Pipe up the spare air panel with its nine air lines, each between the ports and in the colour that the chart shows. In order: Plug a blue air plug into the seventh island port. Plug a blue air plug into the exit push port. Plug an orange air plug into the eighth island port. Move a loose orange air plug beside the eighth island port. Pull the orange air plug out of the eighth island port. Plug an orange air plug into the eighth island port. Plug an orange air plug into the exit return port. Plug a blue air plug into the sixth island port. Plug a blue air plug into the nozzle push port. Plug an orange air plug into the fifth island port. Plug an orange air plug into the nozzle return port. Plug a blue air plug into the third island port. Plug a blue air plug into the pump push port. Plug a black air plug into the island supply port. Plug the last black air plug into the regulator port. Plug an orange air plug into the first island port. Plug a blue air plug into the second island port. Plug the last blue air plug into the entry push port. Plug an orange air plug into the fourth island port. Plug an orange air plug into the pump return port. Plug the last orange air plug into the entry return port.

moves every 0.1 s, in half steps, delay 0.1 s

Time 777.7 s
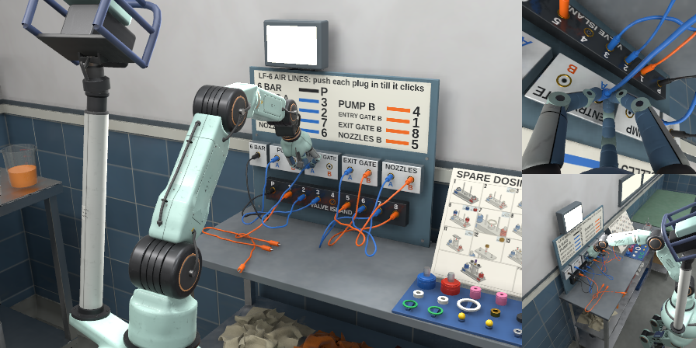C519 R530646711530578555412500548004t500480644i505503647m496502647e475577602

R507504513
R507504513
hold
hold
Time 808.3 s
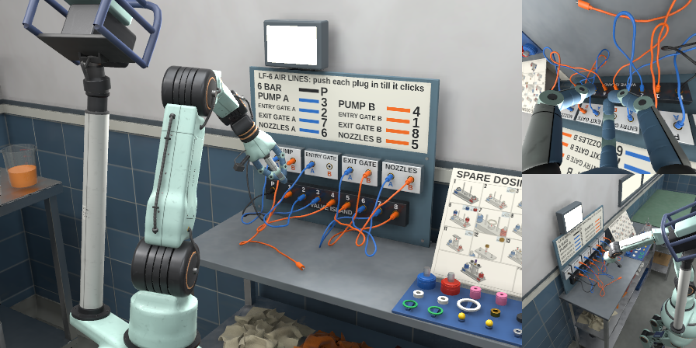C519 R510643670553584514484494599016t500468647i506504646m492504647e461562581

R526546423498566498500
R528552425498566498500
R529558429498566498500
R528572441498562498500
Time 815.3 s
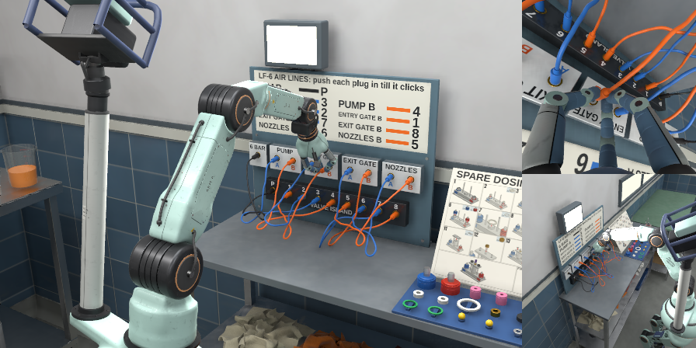C519 R539646699525584549410500544005t500478644i503501645m494499647e479576597

hold
hold
Rt500520490
R502500504
R505500514496502502500
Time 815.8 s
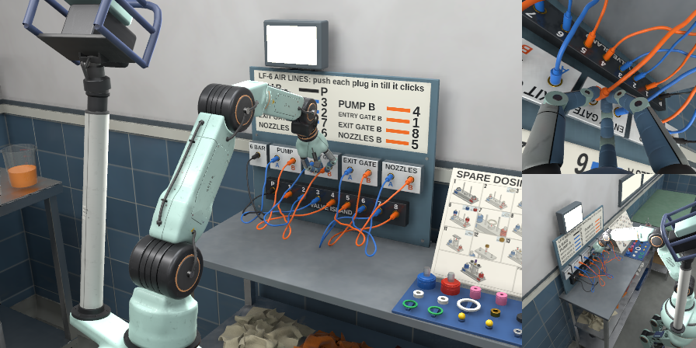C519 R539646699525584549410500545005t500477644i503501646m494499647e479576597

R508500517
R508500515
R507500511
R507500509
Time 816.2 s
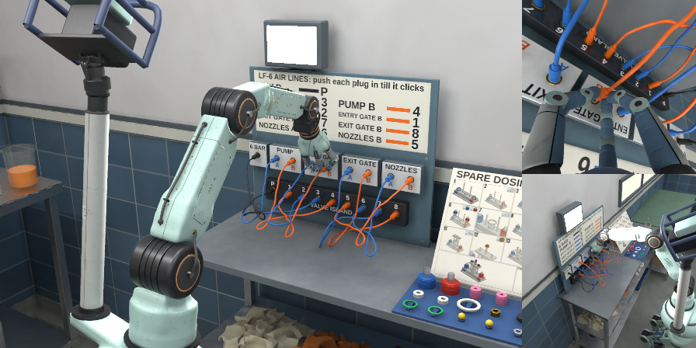C519 R541646702524585547411500545005t500477644i503501646m494499647e481579601

R507502511t500513494m532490474
R507502509t500513494i471490475m533490473
R505500508t500493506i501507503m503508501
Rt500494505i501506502
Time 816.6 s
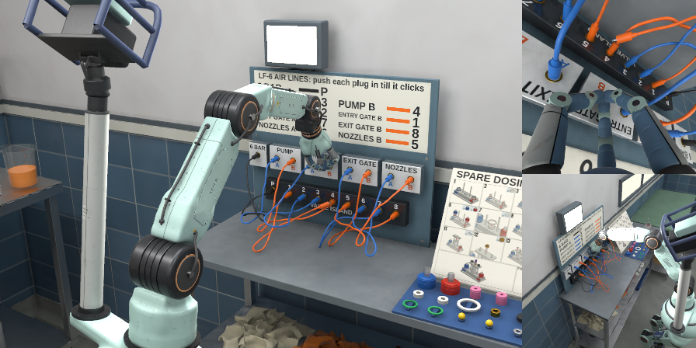C519 R542646704524585547411500545002t500485642i503496644m493495646e482581602

Rt500496504i500506502
Rt500502501m504503499
Rt500504500
Rt500505500
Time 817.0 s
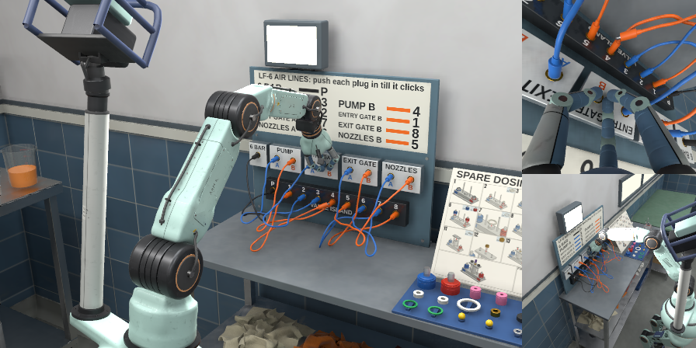C519 R542646704524585547411500545005t500482646i506502648m493502648e482581602

Rt500505500
Rt500492501i499501498m500502499
Rt500482500
Rt500483500
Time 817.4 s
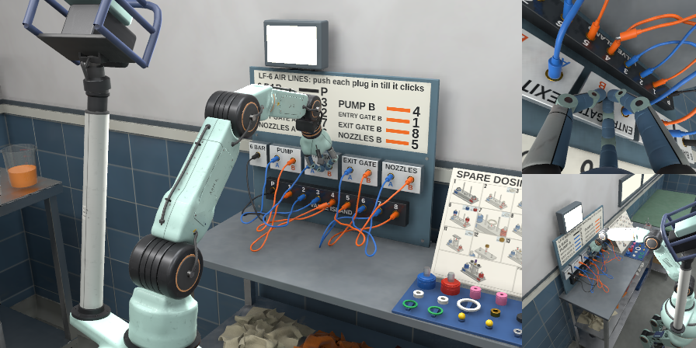C519 R542646704524585547411500545006t500482647i506503647m493503648e482581602

Rm501501498
Ri499500499m501501498
Rm501501497
Rm501501498
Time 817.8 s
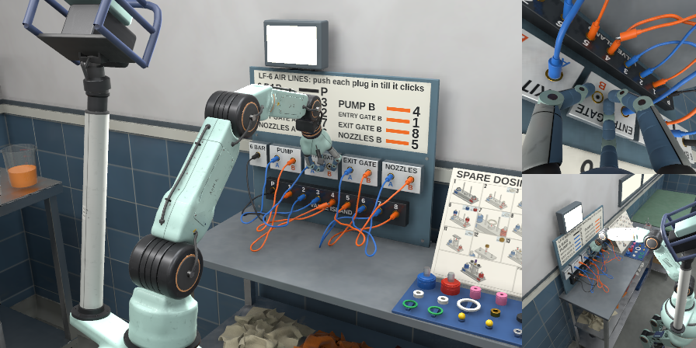C519 R542646704524585547411500545016t500468647i507503646m493505647e482581602

Rm502501500
Rm501500502
Rm502499502
Rm502498502
Rm501498501
Rm500499499
R498500498
R490502485502502500500
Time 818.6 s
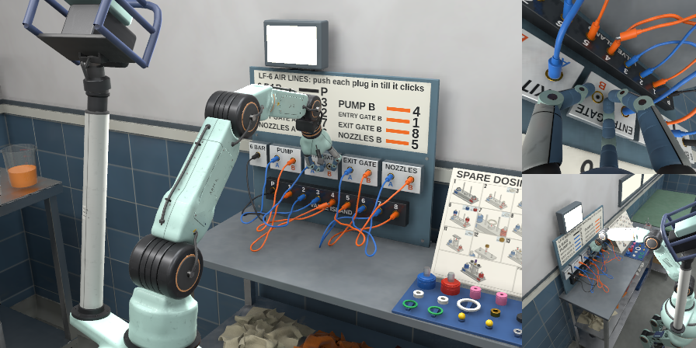C519 R542646704524585547411500545016t500468647i507503646m492504648e482581602

R481508472506506499500
R476518462516516498500
R476532458526526499500
R483536468530530499500
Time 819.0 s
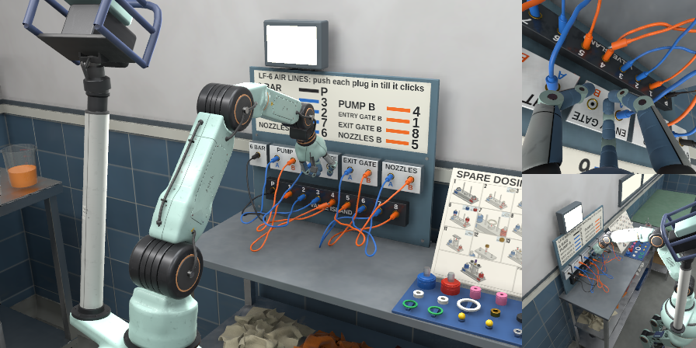C519 R538650697531579554417495555016t500468647i507503646m492504647e476573594

R494530481528530499500
R499524490522524500500
R499518494518516498500
R500512496512512499500
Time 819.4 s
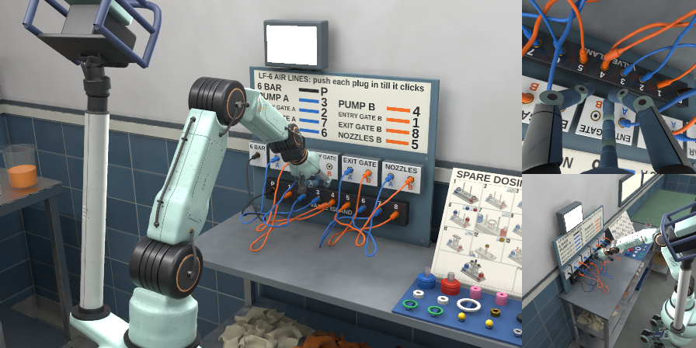C519 R537655694541569559427486567016t500468647i507503646m492504647e474571592

R498510498508508501500
R500510498506508501500
R500510498506508499500
R500510498506508499500
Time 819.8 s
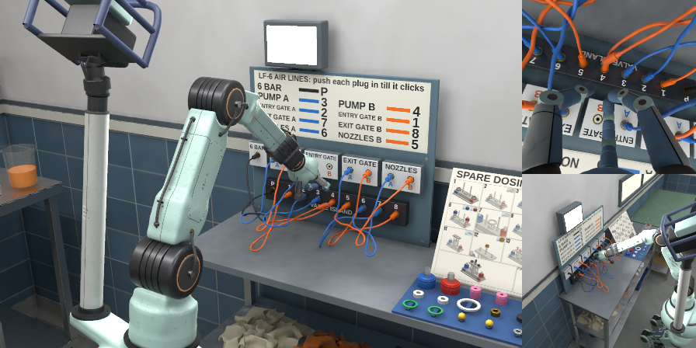C519 R537658694546565561432482571016t500468647i507503646m492504647e474571592

R500512498508508499500
R500516496508510499500
R500520498510510499500
R500532500514514499500
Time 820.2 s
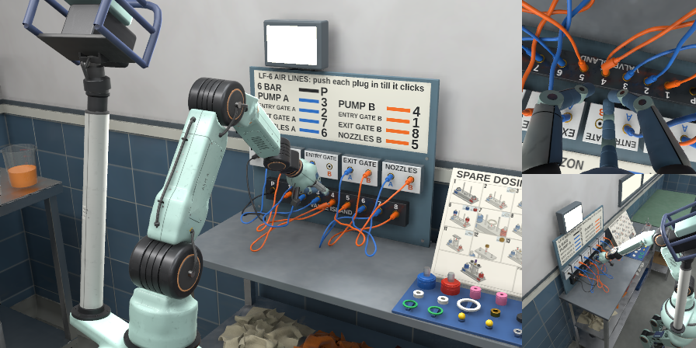C519 R538661693550561562436478574016t500468647i507503646m492504647e474572593

R498542502518516500500
R496540504516512500500
R494530503508508499500
R496518500
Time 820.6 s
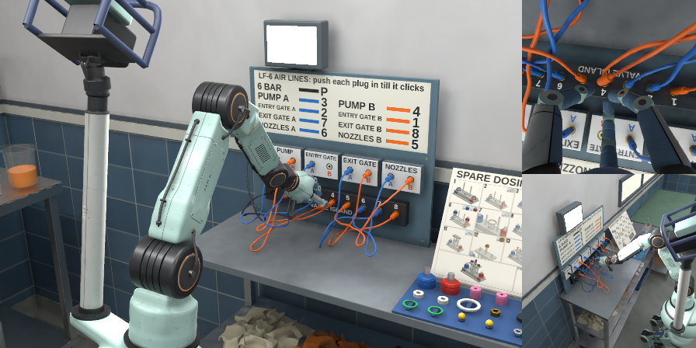C519 R537669694556554563443470577016t500468647i507503646m492504647e475575598

hold
hold
hold
R502506502
R504512504500498502500
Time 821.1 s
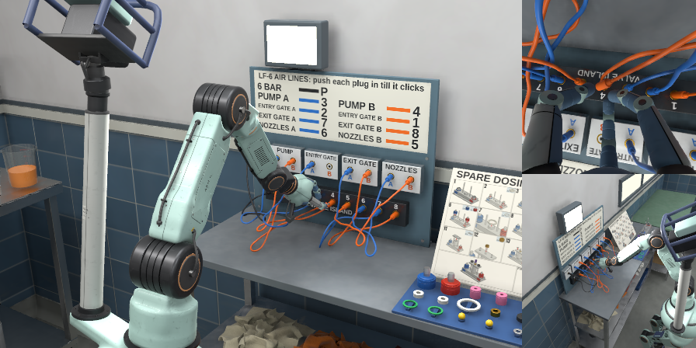C519 R537670694556554562443470577016t500468647i507503646m492504647e476576599

R503516506
R503514508
R501512506
R500510504
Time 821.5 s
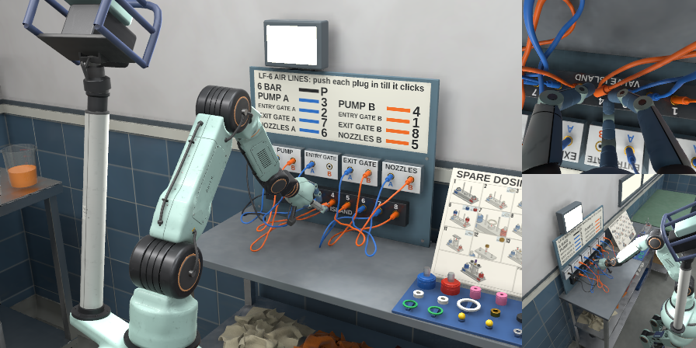C519 R538673695555555563443470576016t500468647i506503646m492504647e477578601

hold
hold
hold
hold
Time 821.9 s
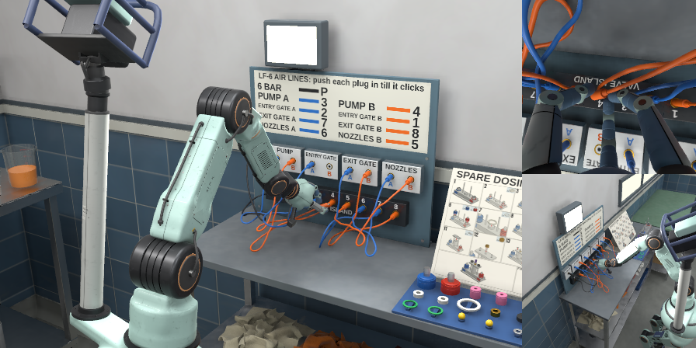C519 R538674696555555563443470576016t500468647i506503646m492504647e477578602

hold
hold
Rt500505500i497499501m504498500
hold
R502500498t500505500m504498499
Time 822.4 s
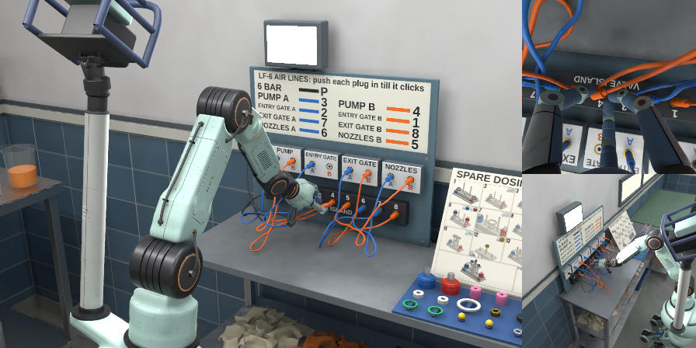C519 R538674696555555563443470576013t500472647i506503647m493503648e477578602

Rt500505500
R500500500t500505500
Rt500507497i489494493m512494493
Rt500519491i473485479m527485479
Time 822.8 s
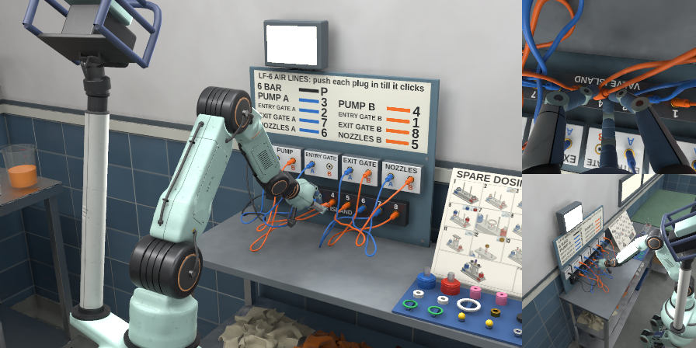C519 R538674695555555563443470576009t500475647i506503648m494502648e477578602

Rt500530482i462478460m538479461
Rt500533480i459477455m540479456
Rt500527485i463480464m536482465
R500498500t500522489i468483472m531485473
